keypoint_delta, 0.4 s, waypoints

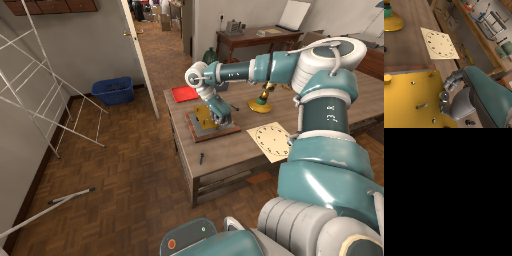R 118 420 393, 0 100 0, 88 0 -47, 32, tips 15 24 124, 24 71 126, 6 71 125, -10 40 66, -22 39 59. Base. Head -20 50. Camera 1354, 0 77 64, 100 0 0

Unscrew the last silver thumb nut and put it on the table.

R500500500535501531465500469t499500500i500500500m500500500r500500500l500500500 B500500500
